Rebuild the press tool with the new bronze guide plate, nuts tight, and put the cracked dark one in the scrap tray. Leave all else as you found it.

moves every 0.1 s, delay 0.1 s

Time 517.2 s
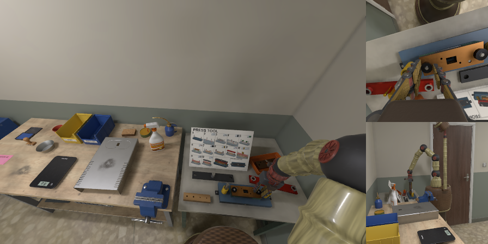C543 R612709323500600500405500530033e575554275

R499499499500458500500
R499499500500448500500
R499498499500446500500
R499498499500446500500
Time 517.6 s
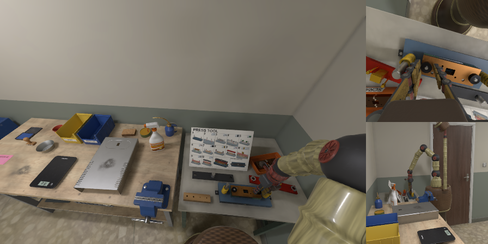C543 R612709323500600501405500470033e575554275

R499498499500446500500
R499499499500446500500
R500499499500446500500
R500499499500446500500
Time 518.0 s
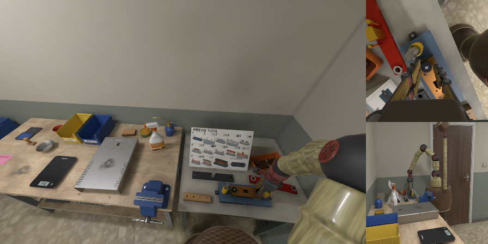C543 R612709323500600501456501410033e575554275

R499498499500446500500
R499498499500446500500
R499498499500447500500
R499499499500447499500
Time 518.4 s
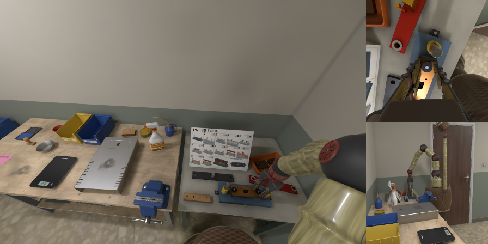C543 R612709323500600501534501406033e575554275

R500499499500446499500
R499498499500446500500
R499498499499446500500
R499498499500446500500
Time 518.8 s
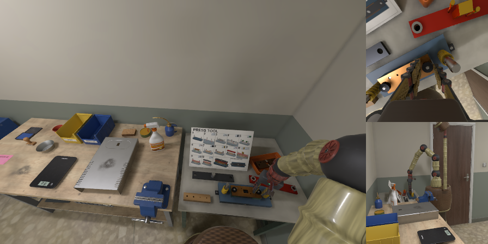C543 R612709323500600501591500458033e575554275

R500499499500446500500
R500499499500447500500
R499498499500446500500
R499498499500446500500
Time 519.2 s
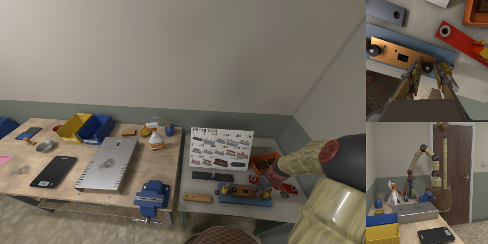C543 R613709323500600500593500536033e575554276

R499498499500446499500
R499499499500446499500
R499498499500447500500
R499498499500447500500
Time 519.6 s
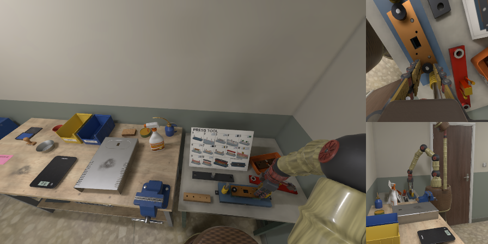C543 R612709323501600500538499592033e575554276

R500498499500450500483
R500499499500467500500
R500499499500486500500
R500499499500496500500
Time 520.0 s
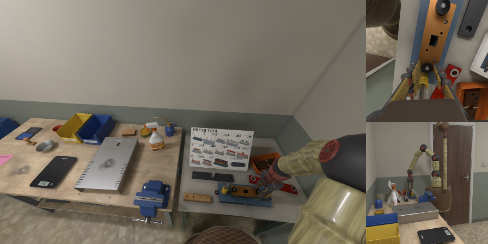C543 R613709323500600500481500598033e575554276

hold
hold
R499498498
hold
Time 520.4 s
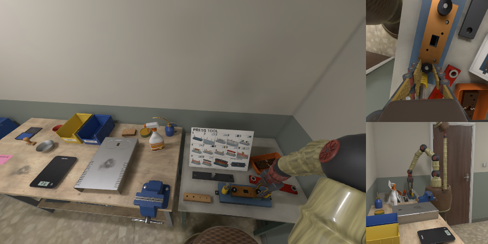C543 R613709323500600501479499598027e576554275

hold
R499498498500523500500
R499498498500546500500
R499498498500555500500
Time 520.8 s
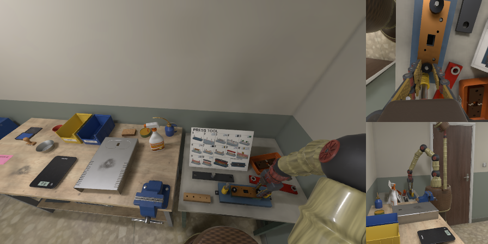C543 R613709323500600501501499600027e575554275

R499498498500556500500
R499498498500556500500
R499498498500557500500
R499498498500557500500
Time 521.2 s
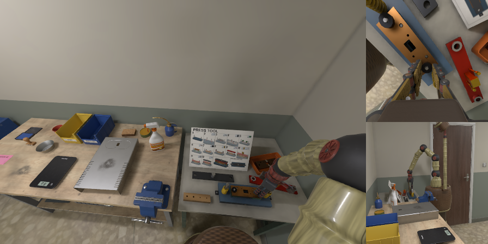C543 R613709323500600500573499568027e575554275

R499498498500556500500
R499498498500556500500
R498498498500556500500
R498498498500556500500
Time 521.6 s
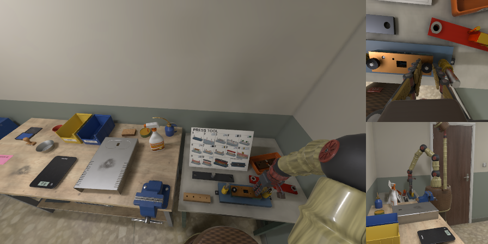C543 R613709323500600500600500492027e575554275

R498498498500557500500
R498498498500557500500
R498497499500556500500
R498497499500556500500
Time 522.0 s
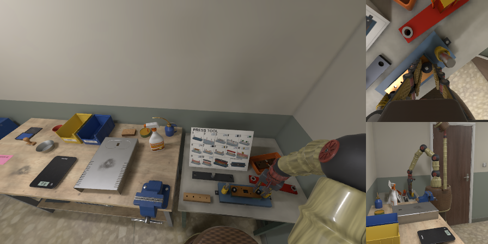C543 R613709323500600500562500421027e575554275

R498497499500556499500
R498497499500557499500
R499497499501557500500
R499497499501556500500
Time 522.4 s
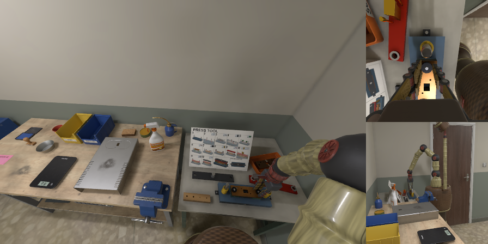C543 R613709323501600500484500401027e575554276

R499497499501556500500
R499497499500556500500
R499497499500556500500
R499497499500555499500
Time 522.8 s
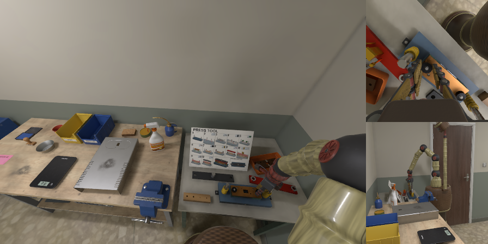C543 R613709323500600500417500445027e575554275

R499497499501556499500
R500497499501557500500
R500498497500553500500
R499498497499534500500
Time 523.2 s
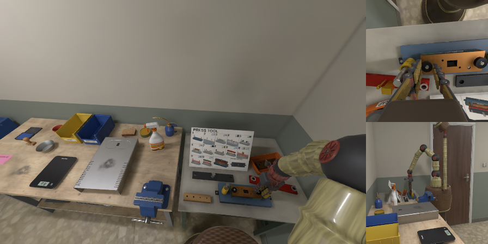C543 R613709323500600501403500522027e575554275

R498498497
hold
hold
R498498497500503500514
R498498497500503500510
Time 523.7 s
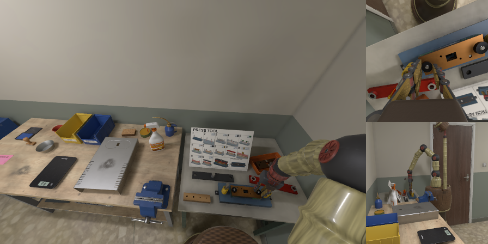C543 R613709323501600501408500540027e575554275

hold
hold
hold
hold
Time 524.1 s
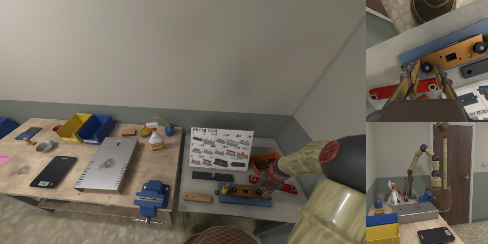C543 R613709323501600501409500542037e575554275

hold
hold
hold
R499487498
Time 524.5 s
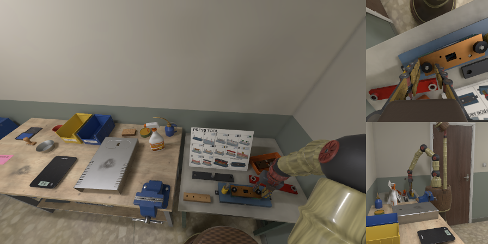C543 R613709323501600501410500543037e575554275

R499475498
R500461499
R500455499
R502457501499497500500
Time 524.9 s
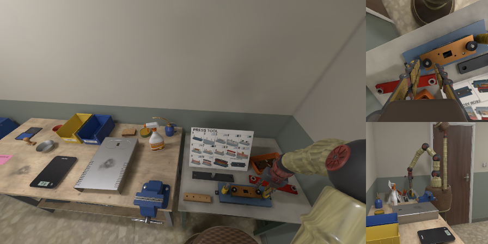C543 R613697323501600501410500543037e571550270

R506466503499491500500
R513478507499481501500
R521489510499472501527
R528499513500463500500
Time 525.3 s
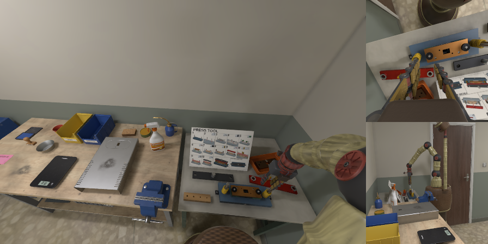C543 R617685325500600500403500524037e567546264

R532505515500456500500
R534508515500453500500
R534509515500453500500
R534513515500453499500
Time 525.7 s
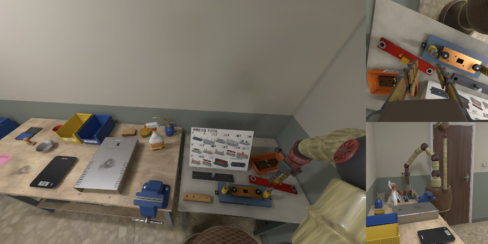C543 R631688332500600500408500460048e576550272

R533518516501454499500
R530527515501457500500
R527535513501462499500
R519542509501472499500
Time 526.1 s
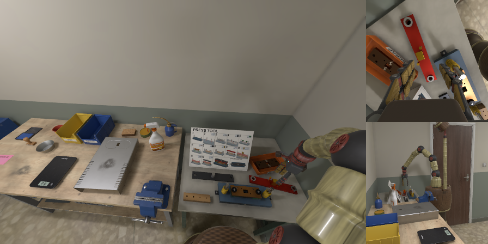C543 R645698339499600500452499413064e588558281

R511542505501482499500
R504534501501491499500
R500524499
R498511499
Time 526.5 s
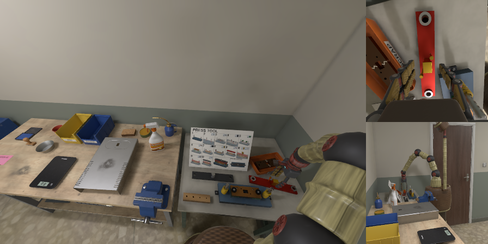C543 R649715340499600500474500404064e597568289

R498502499
R499498499500500499500
hold
hold
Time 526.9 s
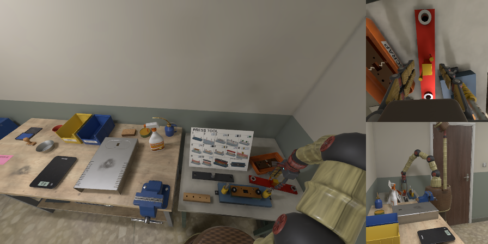C543 R649717341500600500473500404064e598570291

R499509499
R498518499
R498522499
R499518500501500500473
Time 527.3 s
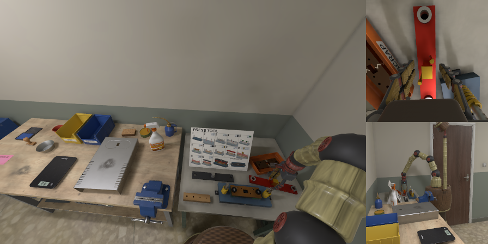C543 R649722341500600500473500404064e600572292

R499511499
R499503498
R499499499
hold
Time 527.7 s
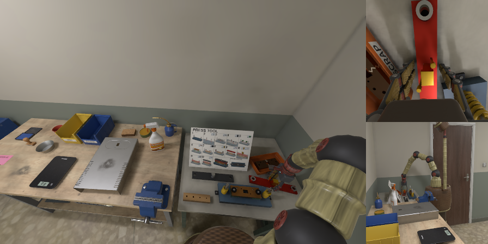C543 R649727340500600501473501404064e602576294

hold
hold
hold
hold
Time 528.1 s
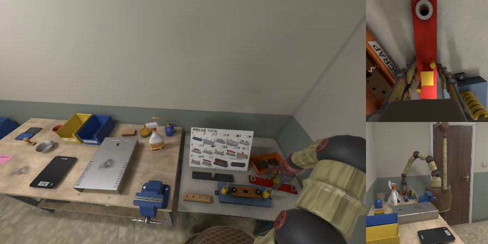C543 R649727341500600501473501404049e602576294

R499490499
R499481499
R500475500
R499473499
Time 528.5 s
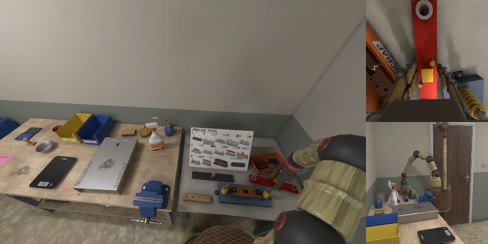C543 R649723340500600501473501404049e600574292

R499475499
R500478499
R499487499
R500492500
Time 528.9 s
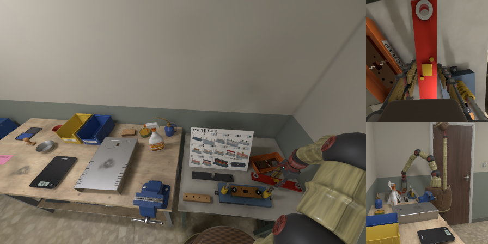C543 R649715340500600501473501404049e598569290

hold
hold
hold
R499484499
R497471498
